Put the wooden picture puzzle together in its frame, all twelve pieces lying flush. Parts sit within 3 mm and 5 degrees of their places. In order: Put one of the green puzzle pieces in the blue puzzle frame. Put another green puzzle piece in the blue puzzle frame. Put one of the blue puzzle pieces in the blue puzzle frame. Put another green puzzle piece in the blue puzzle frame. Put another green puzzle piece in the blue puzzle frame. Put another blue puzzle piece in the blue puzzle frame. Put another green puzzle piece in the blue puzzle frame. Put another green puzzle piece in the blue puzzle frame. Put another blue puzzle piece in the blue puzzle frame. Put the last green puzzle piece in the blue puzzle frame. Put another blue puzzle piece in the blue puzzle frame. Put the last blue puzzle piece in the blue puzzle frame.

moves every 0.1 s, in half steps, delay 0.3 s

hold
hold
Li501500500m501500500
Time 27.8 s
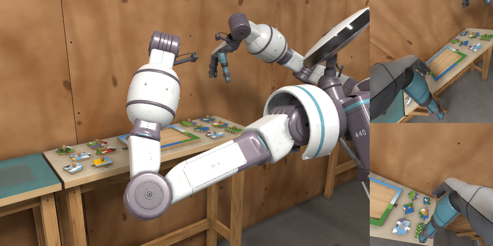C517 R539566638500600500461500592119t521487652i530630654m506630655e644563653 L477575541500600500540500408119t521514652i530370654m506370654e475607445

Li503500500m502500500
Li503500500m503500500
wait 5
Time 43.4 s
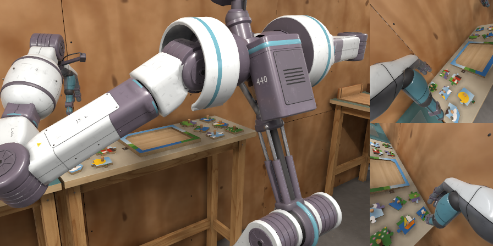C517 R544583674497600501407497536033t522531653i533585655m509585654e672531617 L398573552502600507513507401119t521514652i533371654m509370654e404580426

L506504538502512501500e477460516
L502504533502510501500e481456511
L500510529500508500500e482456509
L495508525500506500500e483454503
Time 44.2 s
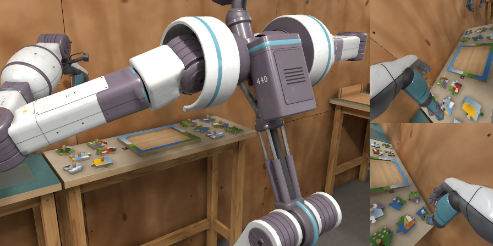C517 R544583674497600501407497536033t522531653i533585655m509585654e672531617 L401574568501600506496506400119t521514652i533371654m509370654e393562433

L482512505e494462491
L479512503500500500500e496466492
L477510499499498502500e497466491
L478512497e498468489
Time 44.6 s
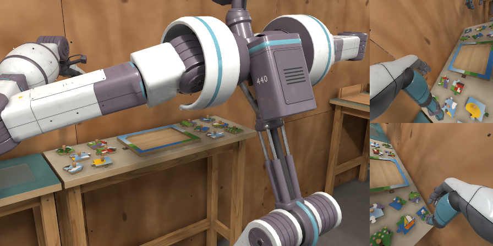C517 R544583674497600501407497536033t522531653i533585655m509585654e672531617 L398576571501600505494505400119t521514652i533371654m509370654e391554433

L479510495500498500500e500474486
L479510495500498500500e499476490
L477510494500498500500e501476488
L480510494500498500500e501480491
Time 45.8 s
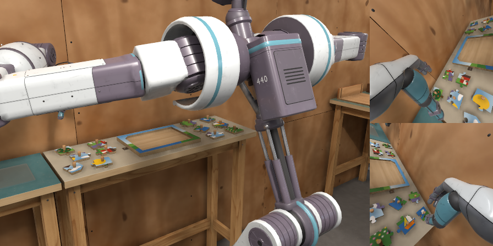C517 R544583674497600501407497536033t522531653i533585655m509585654e672531617 L386582569500600504497504400119t521514652i533371654m509370654e390540428

hold
L500500500
hold
hold
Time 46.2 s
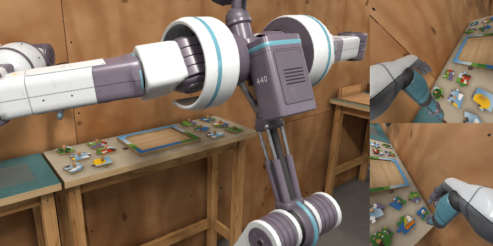C517 R544583674497600501407497536033t522531653i533585655m509585654e672531617 L385583568500600504497504400119t521514652i533371654m509370654e390539428

L500500500500498500500t500498501i501505501m500502500
L502500501t500495501i501508501m500506500
Lt500492501i500510500m500509500
Lt500490501i500510500m500510500
Lt500489501i500510500m500510500
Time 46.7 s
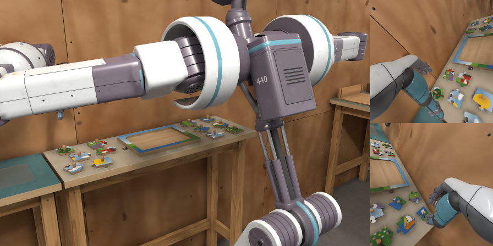C517 R544583674497600501407497536033t522531653i533585655m509585654e672531617 L385583568500600504498504400119t521513652i533372654m509370654e390539428

Li500510500m500510500
Li500510500m500510500
Lt500498498i500510500m500511500
Lt500495499i500510500m500511500
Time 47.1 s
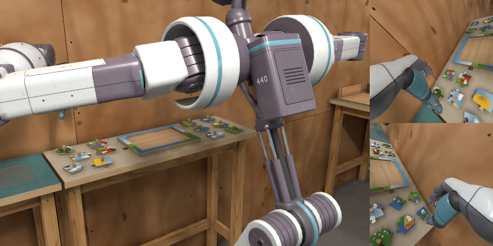C517 R544583674497600501407497536033t522531653i533585655m509585654e672531617 L386583569500600504498504400093t522499656i534388655m509384654e390539428

Lt500491500i500511500m500511500
Lt500490500i500511500m500511500
Lt500489500i500511500m500511500
Lt500490500i500505500m500511500
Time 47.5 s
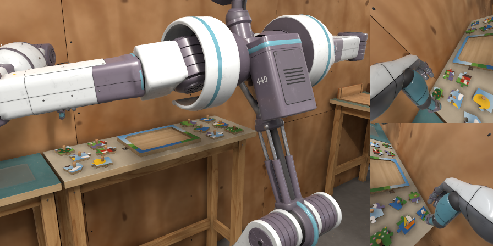C517 R544583674497600501407497536033t522531653i533585655m509585654e672531617 L386583569500600504498504400074t522494653i534401655m509398654e390539428

Lt500489500i500505500m500505500
Lt500489500m500504500
Lt500489500
Lt500498499i500502499m500504499
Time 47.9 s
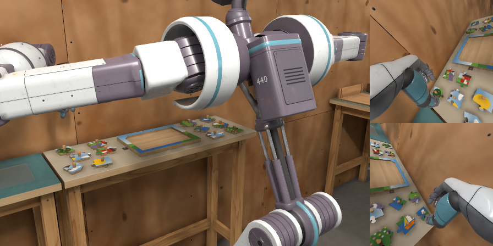C517 R544583674497600501407497536033t522531653i533585655m509585654e672531617 L386583569500600504498504400049t522481653i534412655m509412655e390539428

Lt499500500i501500500m500501500
R503506495 L496506502500504500500t500498500i500499500
R511522481500504500500 L487526513500514500500i499500500m501500500
R521542461500508500500 L474552528500528500500t500499500i499500500m500499500
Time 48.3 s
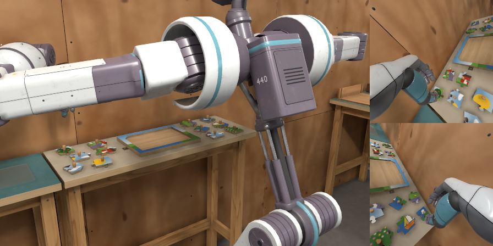C517 R544583674497600501407497536033t522531653i533585655m509585654e672531617 L386583569500600504498504400036t522472653i534416654m509416654e390539428

R532564437500510500500 L459580543500544500500t500499500
R540578423500512500500 L449598550500552500500
R545586419500514500500 L449600550500552500500
R544582421500512500500 L458590544499544502500e493554589
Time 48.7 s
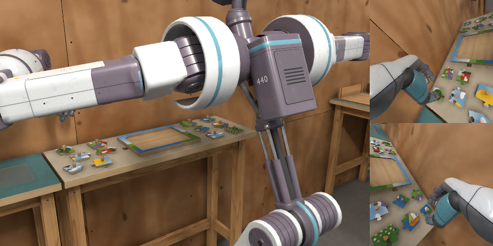C517 R546587670497600501408497539033t522531653i533585655m509585654e675531614 L383588571500600504488504401034t522470653i533415654m509415654e389543432

R541578424500512500500 L475576527499526502500
R535572437499510502500 L491556510501510503500
R521564461 L498526499501502503500
R508550484500502500500 L499506497
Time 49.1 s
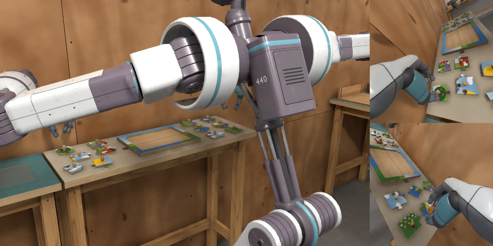C517 R556607651497600502413497548033t522531653i533585655m509585654e685530603 L372611582503600503451504413034t522470653i533415654m509415654e387557451

R501528498
R499510502
hold
L501500498
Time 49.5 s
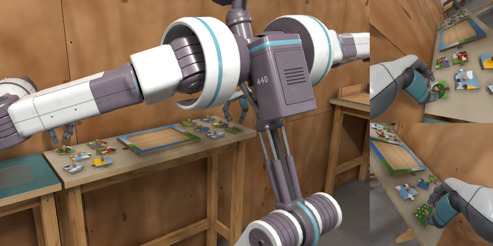C517 R560618644497600502414496552033t522531653i533585655m509585654e688529599 L372616582502600503449504414034t522470653i533415654m509415654e387560454

hold
hold
hold
L502500501
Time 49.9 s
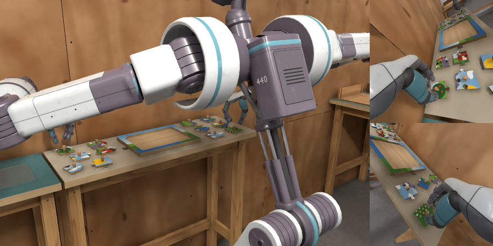C517 R559619644497600502415496552033t522531653i533585655m509585654e687529599 L372616583502600503449503414034t522470653i533415654m509415654e387560454

hold
hold
R503516499i500499500
R503532499t500503500i500495500m500496500
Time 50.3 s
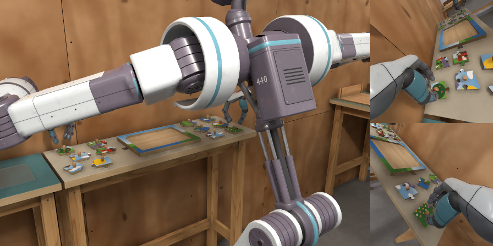C517 R559619644497600502415496552033t522531653i533585655m509585654e687529599 L372616583502600503449503414034t522470653i533415654m509415654e387560454

R500538500t500504500i500494500m500495500
R499530502i500494500m500495500
R500518500t500503501i500494500m500495500
Rt500503500i500494499m500495500
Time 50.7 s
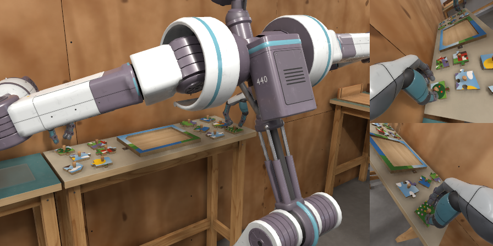C517 R560623644497600502415496552029t522532653i533582655m509583654e687530600 L372616583502600503449503414034t522470653i533415654m509415654e387560454

Rt500504500i500494500m500495500
Rt500505500i500495500m500495500
Ri500495500m500495500
Rt500505500i500494500m500495500
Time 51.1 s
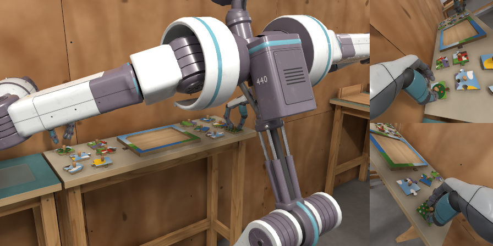C517 R560626644497600502414496552018t521536653i533574654m509577654e686531601 L372616583501600503449503414034t522470653i533415654m509415654e387560454

Rt500506500i500494500m500495500
Rt500506500i500500499m500495500
Rt500506500i500501499m500495500
R500498500t500507500m500500499
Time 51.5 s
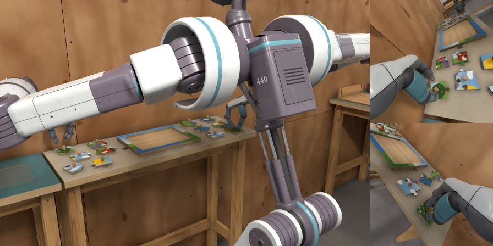C517 R560626644497600502414497552008t521540654i534568655m509570655e686531601 L372616583502600503449503414034t522470653i533415654m509415654e387560454

R500476500t500503499i500499500m500499499
R498450499500498500500t500506497i499497499m500497498
R484436492500488500500
R462438482500474500500t500505498
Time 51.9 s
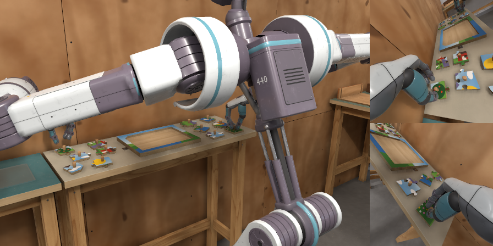C517 R560626644497600502414497552002t522546654i534569655m509568655e686531601 L372616583502600503449503414034t522470653i533415654m509415654e387560454

R434460470500454500500t500505499
R410486459498438499500m500497499
R397500452498430499500e423536586
R394500450499426502500t500506498e408534590
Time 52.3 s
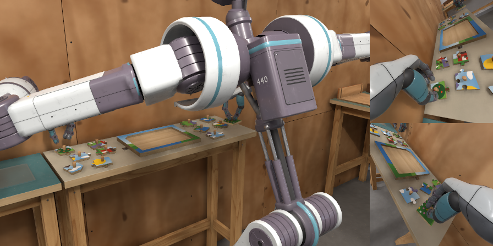C517 R554613642497600502408496540001t522545653i534568654m509567654e687529600 L372616583501600503449503414034t522470653i533415654m509415654e387560454

R392498449499424502500
R394502446498424499500
R395500448500426500500
R394500450499428502500
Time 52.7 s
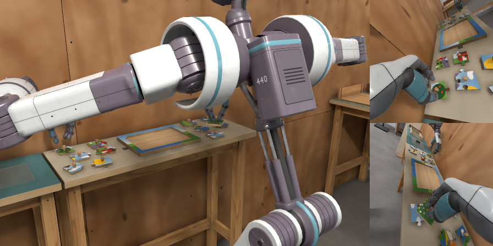C517 R533613632496600500401496489001t522546653i534568654m509567654e672536616 L372616583501600503449503414034t522470653i533415654m509415654e387560454

R398500451498430499500e354534570
R408502455500436500500e355526557
R434512470500456500500
R466524482500476500500
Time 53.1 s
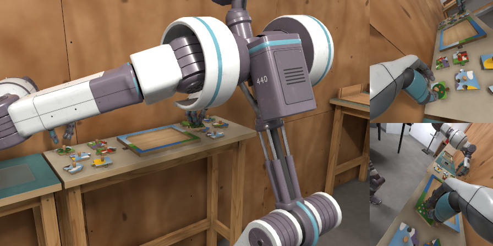C517 R511613621497600498421496439001t522546653i534568654m509567654e645546634 L372616583501600503449503414034t522470653i533415654m509415654e387560454

R490518493500490500500
hold
hold
hold
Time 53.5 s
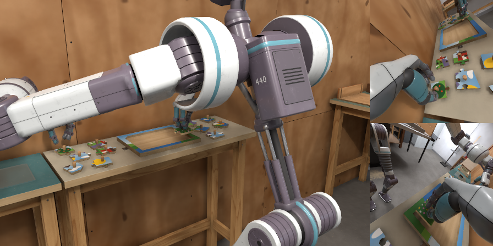C517 R498616615498600497441496419001t522546653i534568654m509567654e623551642 L371616583502600503449503414034t522470653i533415654m509415654e387560454

hold
R496512502496502499500
R494522506493504500500
R497526505493504500500
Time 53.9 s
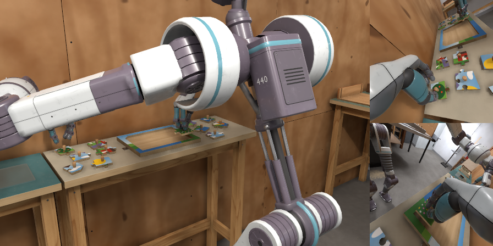C517 R499616615498600497442496419001t522546653i534568654m509567654e622552643 L372616583501600503449503414034t522470653i533415654m509415654e387560454

R499520502
R500514500
R500508500
R500504500
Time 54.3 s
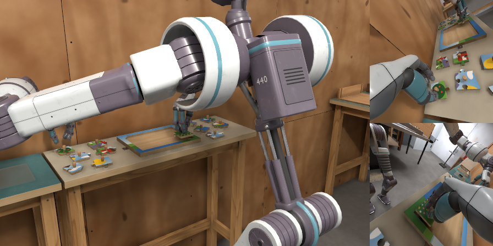C517 R498620616498600493440493420001t522546653i534568654m509567654e622554642 L372616583502600503449503414034t522470653i533415654m509415654e387560454

R500504500
hold
R498502499
hold
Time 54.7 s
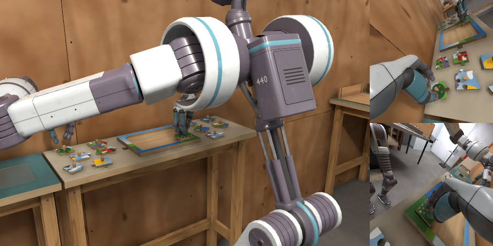C517 R498622615498600493440493420001t522546653i534568654m509567654e622555642 L372616583502600503449503414034t522470653i533415654m509415654e387560454

R500500500
R502500501
hold
R502502501
R499502502
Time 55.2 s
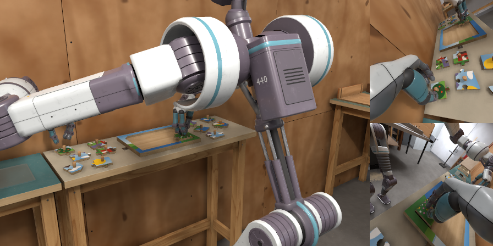C517 R498622615498600493440493420001t522546653i534568654m509567654e621555642 L372616583502600503449503414034t522470653i533415654m509415654e387560454

R497504501
R498506499
hold
hold
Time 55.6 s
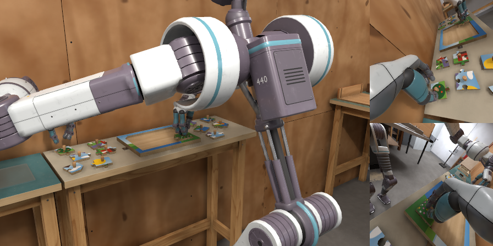C517 R498623616498600493440493420001t522546653i534568654m509567654e622556642 L372616583502600503449503414034t522470653i533415654m509415654e387560454

hold
hold
R503504499
R503506499
R503508499
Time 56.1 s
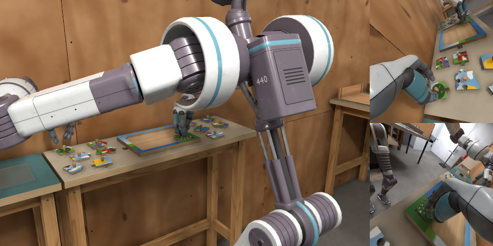C517 R498623615498600493440493420001t522546653i534568654m509567654e621556642 L372616583502600503449503414034t522470653i533415654m509415654e387560454

R501506498501500498500
R501504498
hold
hold
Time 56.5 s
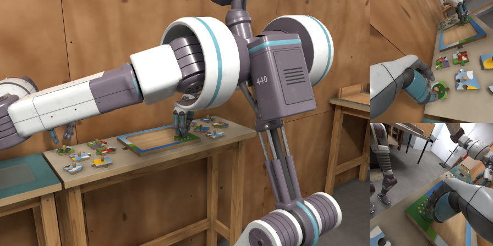C517 R498625615498600493440493420001t522546653i534568654m509567654e622556642 L372616583502600503449503414034t522470653i533415654m509415654e387560454

Rt500504499i500499500m500499499 L502524504t500496500i501503500m500503500
Rt500496500i500506501m500506500 L503544507t500495500i501504500m500505500
R500504500t500488500i501513500m500515500 L501548506t500495500i500504500
Rt500485500i500512500m500516500 L499534502t500496500i500504500m500505500
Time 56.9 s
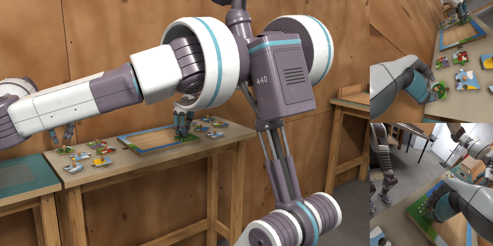C517 R498625615499600494440494420001t521546653i534568654m509567654e621556642 L372616583502600503449503414034t522470653i533415654m509415654e387560454

Rt500485501i500511500m500512500 L500520500t499496500i500504500m500505500
R502502501t499487501m500505500 L502506501t499496500i500504500m500505500
R502496501t499490501e502492501 Lt500495500i500505500m500505500
R501488503t500492501e502488501 Lt500495500i500505500m500505500
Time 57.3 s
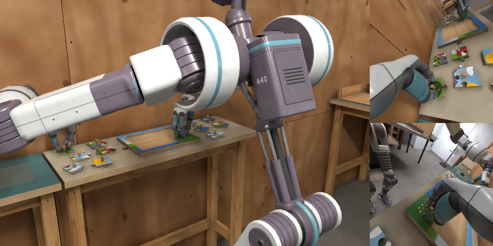C517 R498625615499600494440494420019t522539652i534579655m509580654e621556642 L372625584502600503449503414024t522464653i534420654m509420654e388563455

R499474502t500498501e503486502 Lt500495500i500505500m500505500
R501462503t500503500e505484503 Lt500495500i500505500m500505500
R507456507500502500500t500505500e513480502 Lt500495500i500505500m500505500
R517458521500506500500 Lt500494500i500505500m500505500
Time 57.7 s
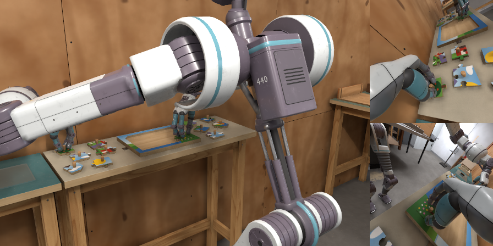C517 R499624615499600494440494420038t521526653i534585655m509585654e621555642 L372625584501600503449503414012t521459653i534426655m509427655e388563456

R541472550500514500500 Lt500498500i500505500m500500499
R566488578502522501500 L500498500t500496498i499501499m500501499
R580498592502528501500e592478468 L500474500t500494497i499502498m500502498
R582498596503530499500e584472468 L505446503t500495498i499501499
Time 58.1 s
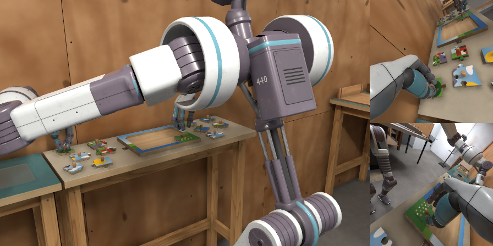C517 R500615617498600494438494422034t521530653i534585655m509585654e624551642 L372625584502600503449503414003t521455654i534431655m509432655e388564456

R581494595503530499500e578474466 L525432510500502500500t500495499i499503499m500503499
R581496595501530498500e568476466 L554442520
R581498598501530498500 L586464534500504500500
R578498596503528499500 L611488543e499504523
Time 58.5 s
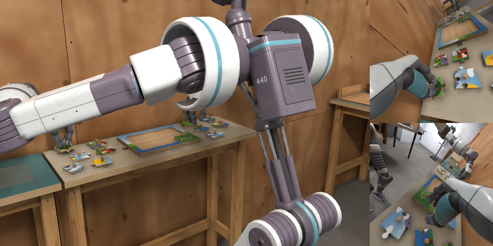C517 R516613636497600496425495435034t521531654i534585655m509585654e642546636 L372620584501600503449503414002t521454653i534432654m509432654e388562455

R564500577503524499500 L625502548498504499500e500512532
R545498555503518499500 L625498548501506498500t500494498m500503499e500514539
R524500528 L624500545501506498500t501493498e501518544
R507500507501502498500 L622502544e504522551
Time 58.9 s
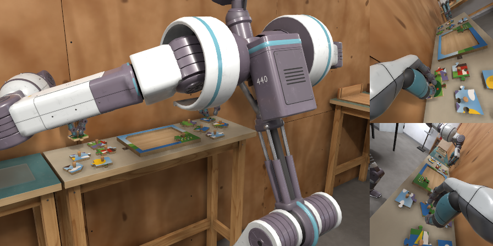C517 R531612653497600497413495450034t521531654i534585655m509585654e656542628 L386612589501600503447503415001t521454653i534432655m509432654e387561458

L623498547501504498500e507524558
L623500547501506498500e509524566
L623500547500506500500t500494498e511526570
L623500547500504500500t500495499e515526575
